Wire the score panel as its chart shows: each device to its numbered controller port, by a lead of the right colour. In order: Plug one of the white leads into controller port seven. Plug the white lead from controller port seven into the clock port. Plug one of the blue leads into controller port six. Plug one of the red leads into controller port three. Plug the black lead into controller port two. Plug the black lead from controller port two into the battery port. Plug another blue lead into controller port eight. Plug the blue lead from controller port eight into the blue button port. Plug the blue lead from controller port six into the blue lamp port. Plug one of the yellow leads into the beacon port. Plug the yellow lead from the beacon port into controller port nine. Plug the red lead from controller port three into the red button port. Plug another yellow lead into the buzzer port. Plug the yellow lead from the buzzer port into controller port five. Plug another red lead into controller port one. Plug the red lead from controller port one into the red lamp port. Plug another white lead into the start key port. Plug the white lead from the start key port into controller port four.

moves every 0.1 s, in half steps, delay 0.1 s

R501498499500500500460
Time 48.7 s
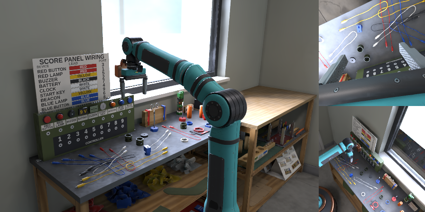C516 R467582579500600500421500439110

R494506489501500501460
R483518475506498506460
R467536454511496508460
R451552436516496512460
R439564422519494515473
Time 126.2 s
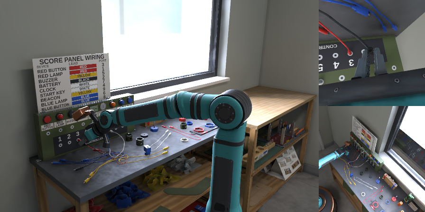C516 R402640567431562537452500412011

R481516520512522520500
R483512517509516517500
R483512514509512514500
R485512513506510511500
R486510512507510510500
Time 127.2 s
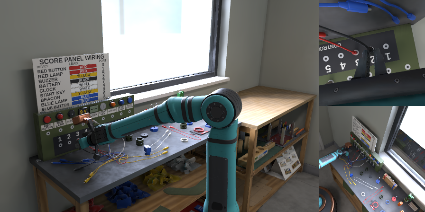C516 R396646573431546556437500422011

R465514533512514514500
R455514543513516515500
R454512545512514514500
R460508539
R475502526
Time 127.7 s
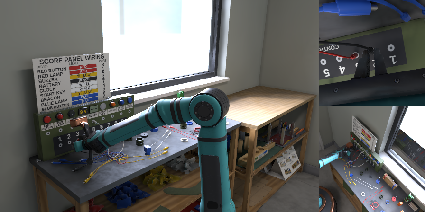C516 R389649580433537564431500428011

hold
hold
hold
R500496500
hold
hold
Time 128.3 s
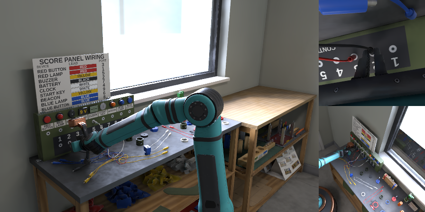C516 R387649582433535565430500428011

R496496507
R492496514
R488496519
R488494519501500501500
R490482513
R496472507
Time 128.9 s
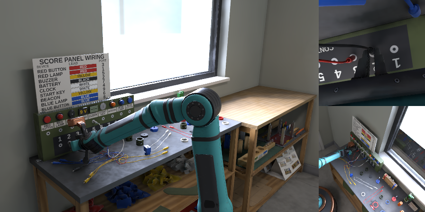C516 R385649585433535565430500428011

R499470504
R499472504
R493486507
R490496510
R487500513
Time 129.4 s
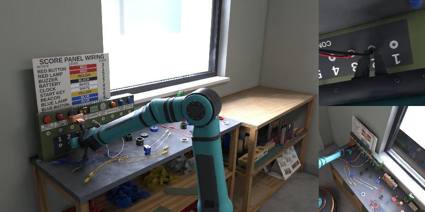C516 R384647585433536565431500428011

R486500514
R486500514
hold
R499498504
R503498500
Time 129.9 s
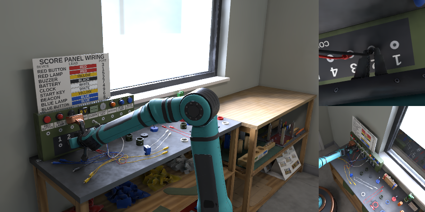C516 R383647586433535565430500428011

hold
R504498499
hold
hold
hold
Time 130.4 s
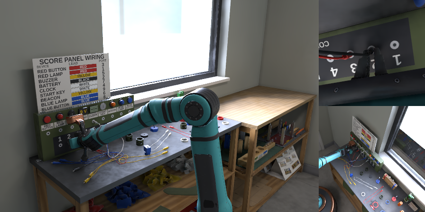C516 R383647586433535565431500428011

R503498500500500500514
hold
hold
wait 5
R503496500
hold
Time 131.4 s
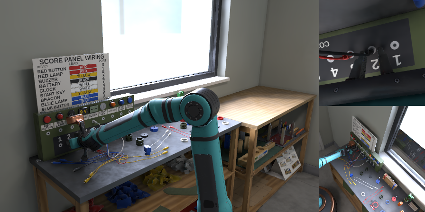C516 R383647586433535565431500428025

hold
R518486484499500499500
R535478467497496497500
R553468451493492493500
R561464442490488490500
R559468445490486487500
R547472451490484487500
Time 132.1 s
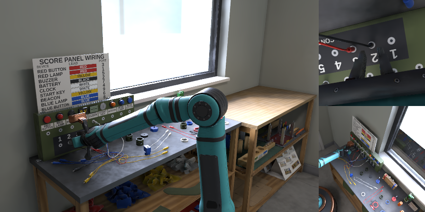C516 R389644581432538563432500426025

R536478463491486489500
R529482470491488492500
R524484476493490493500
R522486477493490493500
R521488478494490492500
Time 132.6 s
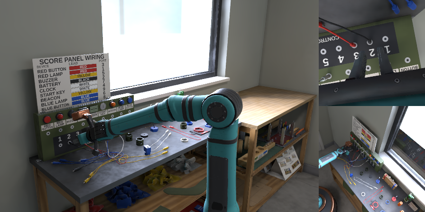C516 R396640574430546554439500421025

R522488477493488490500
R525486474491486489500
R528486471491484486500
R531482466490480485500
R533480457488474480500
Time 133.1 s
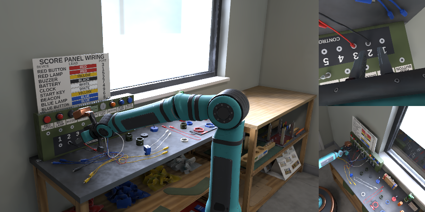C516 R401638569430554546445500416025

R535478453488466478500
R535478450487460476500
R529478450490454476500
R525480452491450478500
R518482459494448480500
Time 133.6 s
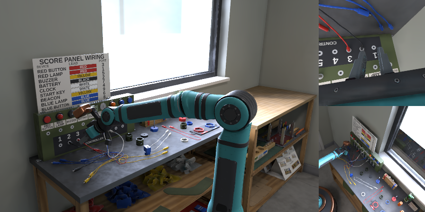C516 R407634561431567526465501406025

R512486464495448482500
R507490470496448485500
R502492472497446486500
R498496476498446487500
R495500479500446489500
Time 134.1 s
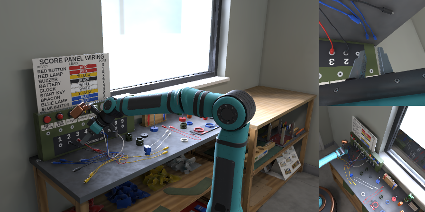C516 R408633555433575504494500400025

R494506480500446492500
R495510482500446494500
R495516482500446500500
R497524483499446504500
R498532482494446509500
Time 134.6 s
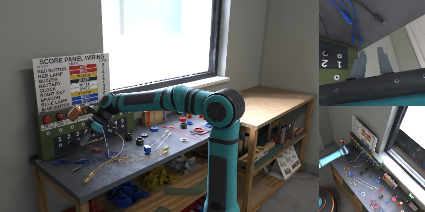C516 R407634551440578480532500405025

R500540483492448511500
R501546484489448514500
R504552484488450519500
R504554484485454519500
R505554489485462519500
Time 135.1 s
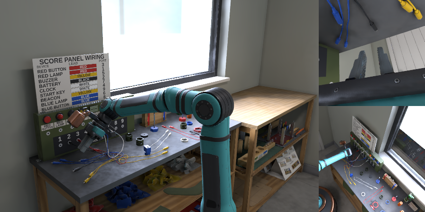C516 R407643548445572457561500421025

R506542491486470514500
R504532493489480511500
hold
R503508497
hold
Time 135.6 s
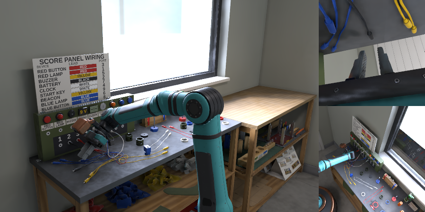C516 R407650547447563443573500432025

hold
hold
hold
R490508487500496500500
R480522475500494500500
R473542468500492500500
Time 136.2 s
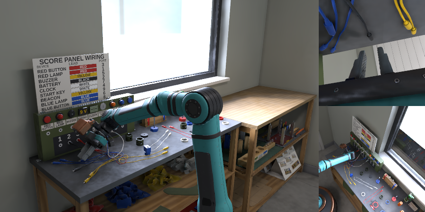C516 R407650547447563443574500433025

R474554469
R483552478
R491542489500498500500
R497526494
hold
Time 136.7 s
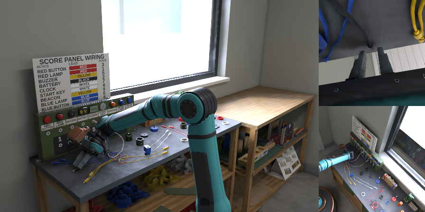C516 R402660542450563441576500435025

R501504499
R503500500500500500475
R503498500
hold
hold
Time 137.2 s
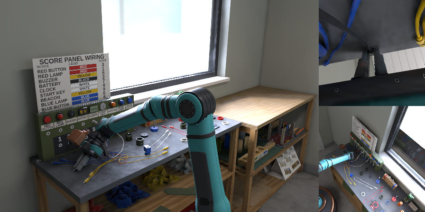C516 R402661542450563441576500435011

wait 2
R503474503500502500500
R504448507501508499500
R506420514507520496500
R509404520511534491500
R509406525513544487500
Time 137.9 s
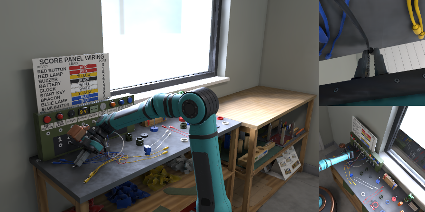C516 R403653543447565446571500430011

R509416528513550487500
R513432532510552487500
R516444535508554489500
R523452539507554490500
R528458543506556491500
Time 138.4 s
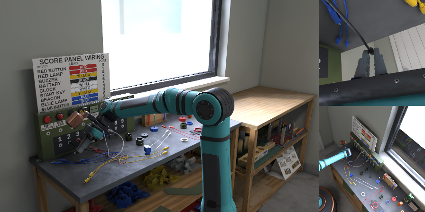C516 R405641549440573466548499412011

R530464546504556496500
R535468548503556497500
R538472550501556499500
R539476552501556499500
R540478553501556499500
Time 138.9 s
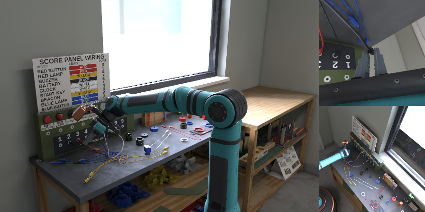C516 R411634558434575492511499401011

R539480555503556500500
R535480556501556501500
R532482559503556503500
R524482562501556504500
R517482563503556506500
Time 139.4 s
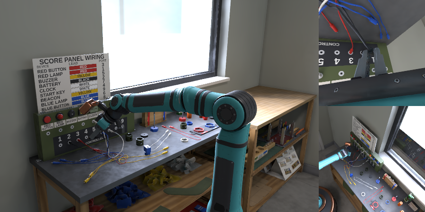C516 R417631569435575516475499403011

R504482568506556508500
R490484574507556510500
R469486584509554514500
R448486591512552517500
R432488593513544518500
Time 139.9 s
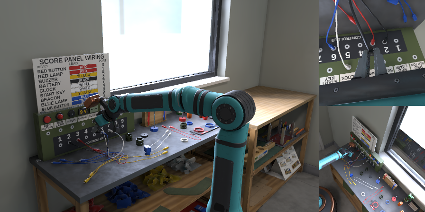C516 R414629583441570540443500418011

R424490590513534515500
R433492572510522510500
R450494552
R471496530503506503500
hold
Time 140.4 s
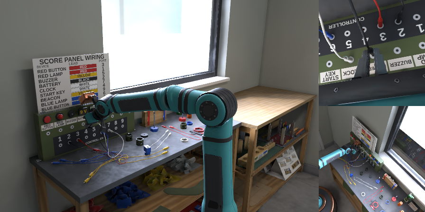C516 R403628596444563553431500428011

R497498506501502501500
hold
hold
hold
R496496507
R489496517
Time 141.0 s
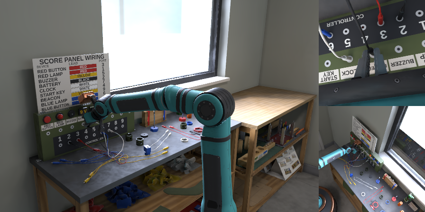C516 R402628597444563554430500428011

R483496523
R481496523
R481498520
R482496519
R485496516
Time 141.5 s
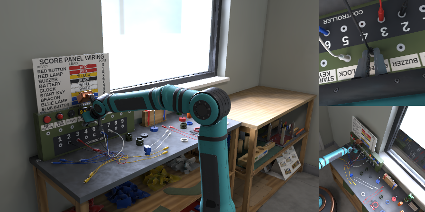C516 R399627600444563554430500428011

hold
R497498506
R504496499
R506496497
hold
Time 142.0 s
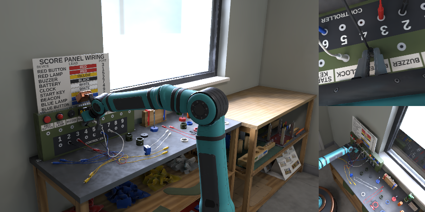C516 R398627601445564554430500428011

hold
hold
R504496499500500500514
hold
hold
